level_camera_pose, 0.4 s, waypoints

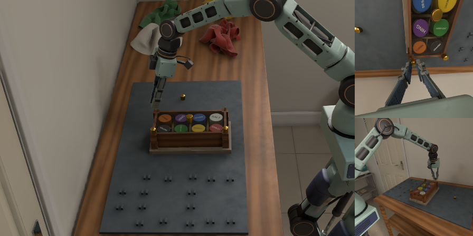R -152 1116 1582, -29 96 -6, 20 0 -98, 17. Base. Camera 1261, -4 60 80, 100 7 0
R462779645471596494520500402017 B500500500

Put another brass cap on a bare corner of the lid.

R462780647471596495520500402009
